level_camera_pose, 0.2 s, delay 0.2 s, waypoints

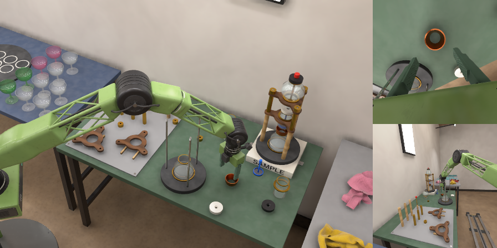R 240 1471 1236, 0 100 0, 61 0 -79, 82. Base. Camera 1556, 2 69 72, 100 -4 0
R560868559500600500561500421082 B500500500

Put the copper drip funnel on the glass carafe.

R565879560500600500561500421082
